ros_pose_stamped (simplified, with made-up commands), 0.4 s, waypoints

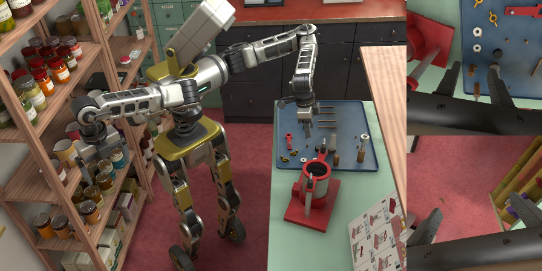R 282 -436 1271, 0 0 -100, 0 100 0, 110. L 395 284 1052, 16 8 -98, -55 83 -2, 44. Base. Camera 1108 -613 2031, -65 39 -65, 60 79 -11
right_pose: {position: {x: 0.2822, y: -0.4363, z: 1.2714}, orientation: {x: 0.001, y: -1.000, z: 0.000, w: 0.000}}
right_gripper: {position: 0.1100}
left_pose: {position: {x: 0.3951, y: 0.2839, z: 1.0521}, orientation: {x: -0.289, y: 0.953, z: 0.017, w: 0.089}}
left_gripper: {position: 0.0440}
base: {forward: 0.0000, left: 0.0000, turn_left: 0.000}

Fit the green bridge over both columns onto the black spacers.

right_pose: {position: {x: 0.2820, y: -0.4363, z: 1.2714}, orientation: {x: 0.001, y: -1.000, z: 0.001, w: 0.000}}
left_pose: {position: {x: 0.2992, y: 0.3908, z: 0.9996}, orientation: {x: -0.320, y: 0.946, z: 0.010, w: 0.042}}
left_gripper: {position: 0.0481}
